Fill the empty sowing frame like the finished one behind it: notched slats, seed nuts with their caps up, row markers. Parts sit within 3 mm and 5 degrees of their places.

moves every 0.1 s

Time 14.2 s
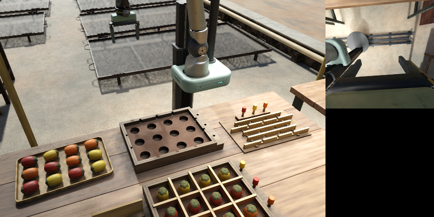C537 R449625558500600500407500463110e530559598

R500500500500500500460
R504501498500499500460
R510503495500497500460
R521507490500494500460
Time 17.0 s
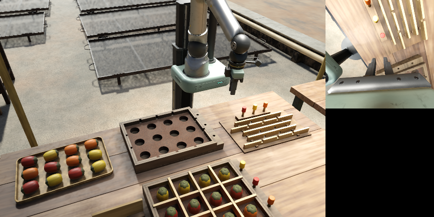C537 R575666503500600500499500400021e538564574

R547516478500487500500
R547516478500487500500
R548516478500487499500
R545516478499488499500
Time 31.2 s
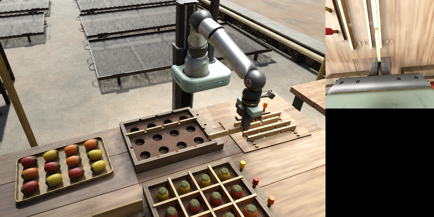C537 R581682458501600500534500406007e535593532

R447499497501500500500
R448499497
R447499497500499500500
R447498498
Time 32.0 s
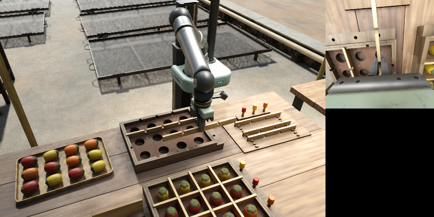C537 R532681455502600500535500406007e513593538

R447499497
R447500497
R451502497
R457505497
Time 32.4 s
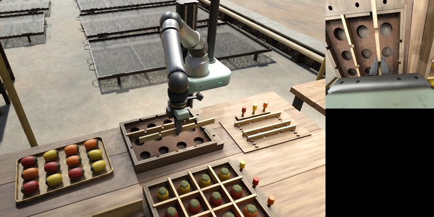C537 R509681453502600500535500406007e504597540

R474510498500499500500
R491513500
R500509500
hold
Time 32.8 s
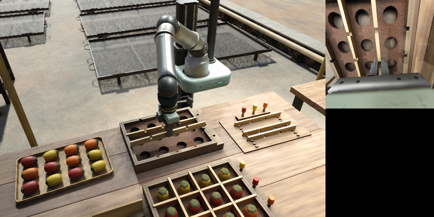C537 R502685453502600500536500407007e501601539

hold
hold
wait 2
R500502500
R500504500
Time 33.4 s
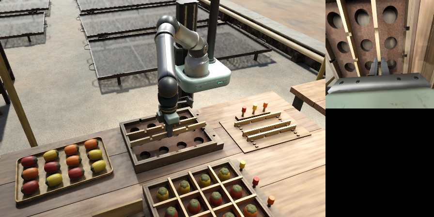C537 R502686452502600500536500407007e501601539

R500506500
R500505500
R500504500
R500504499
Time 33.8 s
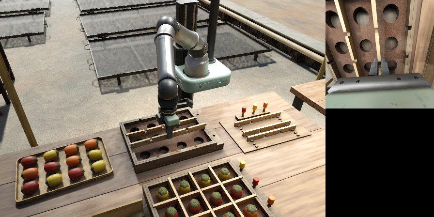C537 R502688452502600500536500407007e501602538

R500505499
R500505500
R500505500
R500505500500500501500
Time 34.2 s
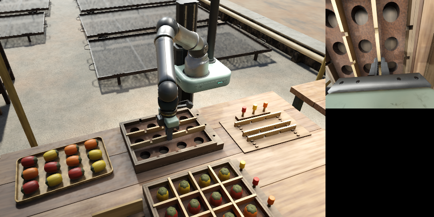C537 R502691452502600500536500407007e500602538

R500505500
R500504501500500501500
R500505501499500501500
R500504500499500501514
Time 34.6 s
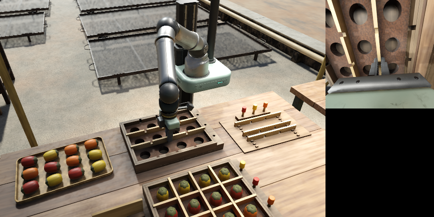C537 R502693452500600499536499407008e501602538

R500502500500500501500
hold
R500501500
hold
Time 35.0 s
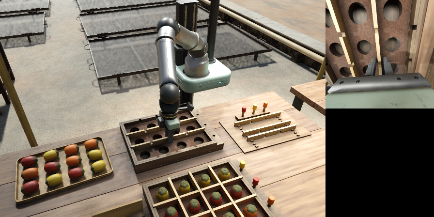C537 R502693452500600500536500407021e501603537

hold
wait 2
R500492500
R501482501
R508470503
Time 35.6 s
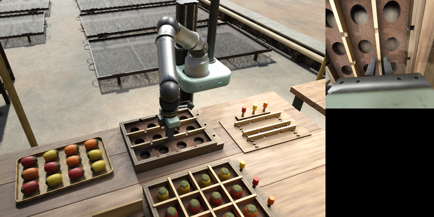C537 R502690453500600500536500407021e501601538

R517462506
R532467512
R544479516e515476513
R551489518e516479512
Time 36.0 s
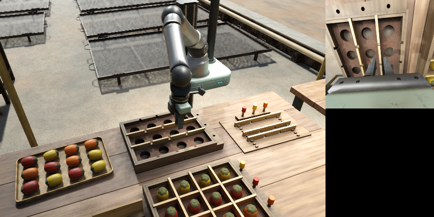C537 R515676457499600499536500407021e507591544

R552495519500501500500
R553499520
R552500520
R552500519
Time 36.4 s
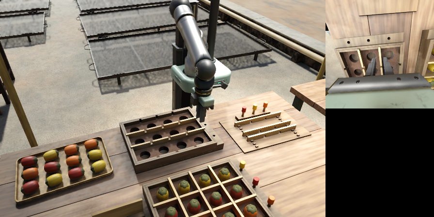C537 R535675465499600499535500406021e516583548

R553500519
R553500519501501499500
R552500520
R552500520e518494501
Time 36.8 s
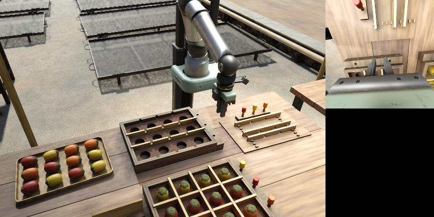C537 R561675475500600500534500406021e526578550

R552500519
R552500519
R553500519
R553501519
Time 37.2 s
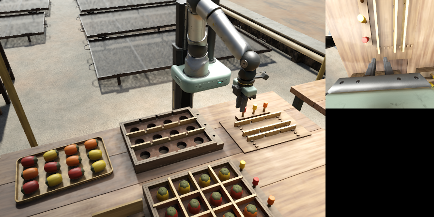C537 R584675484500600500534500406021e535577549

R551503519500501500500
R549508519
R544513517
R529516510
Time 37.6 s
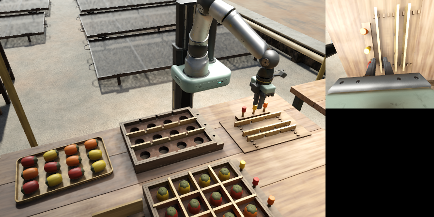C537 R605679493500600500533500406021e546578547

R514515505
R504509502
hold
hold
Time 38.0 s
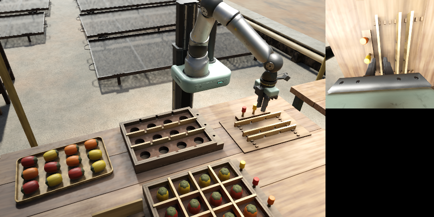C537 R609683494500600500533500406021e549580545

hold
R500508499e497505494
R500519499
R499529499
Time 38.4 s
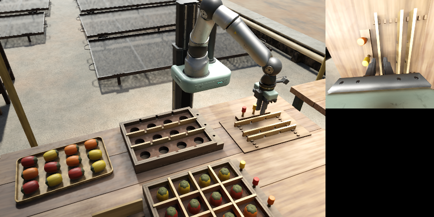C537 R609687494500600500533500406021e548582542

R500534500
R500528500
R500519500
R500508501
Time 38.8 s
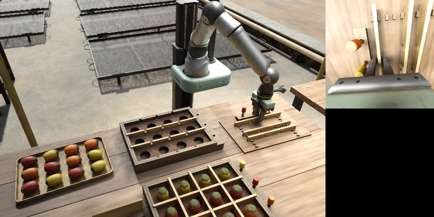C537 R609698494500600500533500406021e550586538

R500503500
hold
R500499500500500500479
hold
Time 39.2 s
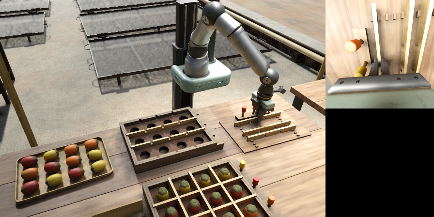C537 R609699494500600500533500406007e551586537

R500500500
hold
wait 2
R500492500
R499482500
